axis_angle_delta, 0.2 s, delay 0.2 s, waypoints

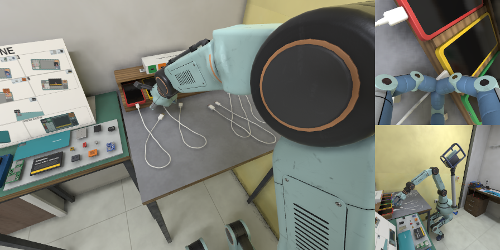R 637 78 42, 66 5 -75, 43 -84 32, 0, tips 0 -9 133, 4 3 131, -9 5 132. Base. Head -22 47. Camera 96 180 466, 63 -26 -73, -38 -92 0

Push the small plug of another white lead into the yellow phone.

position: 0.0 0.0 0.0; rotation: 0.15 0.98 -0.10 0.1; gripper: 1.5; thumb: 0.0 -0.8 0.0; index: 1.0 0.5 0.1; middle: -0.6 0.3 0.0
base: -0.1 0.0 0.0
